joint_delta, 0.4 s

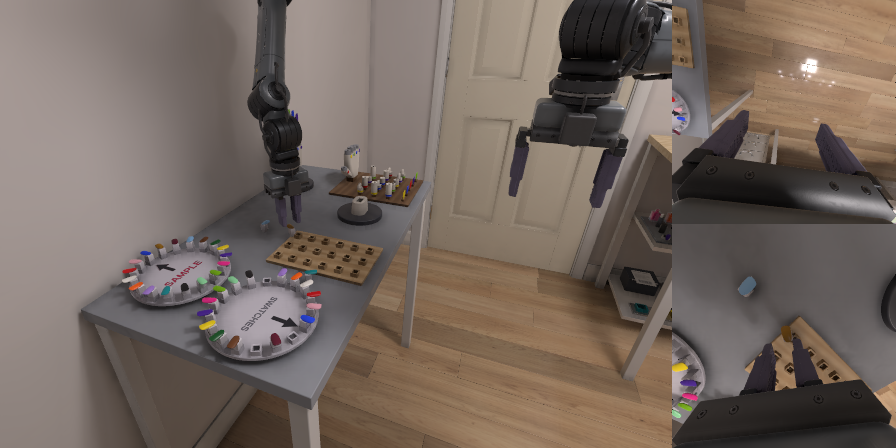R joints -44 54 -17 98 -24 -32 11, 84 -420 65, 0 0 -100, -82 58 0, 26. L joints -3 32 -66 130 45 -103 25, 202 100 265, 0 0 -100, 0 100 0, 94. Torso joints 742. Base. Camera 772 13 477, -81 -36 -47, -40 92 -2

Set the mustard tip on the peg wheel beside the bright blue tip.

R486505499497515511491500 L501500499500499500501500 B500500500
